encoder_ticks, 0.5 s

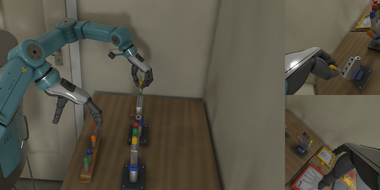R joints 134 45 -75 114 94 -103 70, 437 -174 1210, 0 0 -100, 100 0 0, 96, tips 15 -12 123, 21 106 124, 4 106 125. L joints 126 58 -106 92 94 -61 17, 593 309 1059, 0 0 -100, -95 31 0, 9, tips 15 -34 124, 24 -56 125, 6 -61 125. Torso joints 247. Camera 627 -861 1735, -2 85 -53, 100 5 4
3578,2559,1194,3350,3112,881,2840,96,15,-12,123,21,106,124,4,106,125,3486,2709,845,3095,3114,1358,2243,9,15,-34,124,24,-56,125,6,-61,125,247

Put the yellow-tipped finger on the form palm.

3578,2559,1194,3350,3113,881,2841,96,15,-12,123,21,106,124,4,106,125,3482,2719,844,3113,3096,1372,2255,0,16,-46,121,23,-51,123,6,-54,122,247
